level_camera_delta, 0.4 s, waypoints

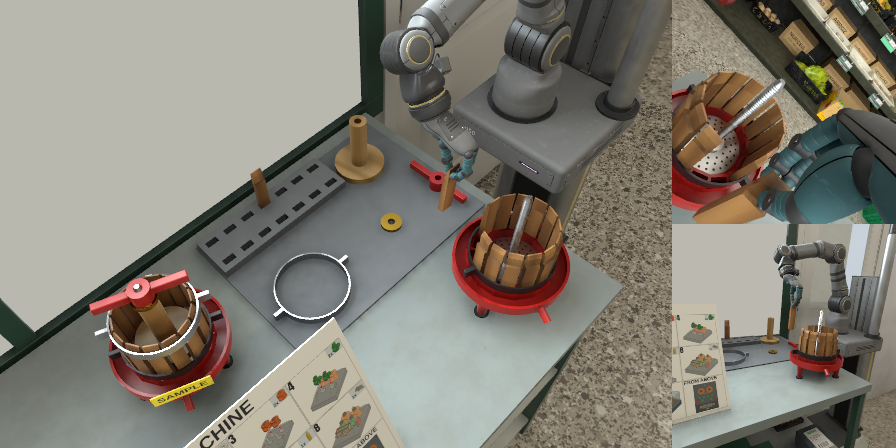R 150 762 666, 0 100 1, 67 1 -74, 2, tips 12 30 104, 20 45 105, 5 44 105. Base. Camera 1024, -5 80 59, 100 6 0

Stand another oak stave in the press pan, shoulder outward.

R535500475499438499498t500509497i499496498m499496498 B500500500
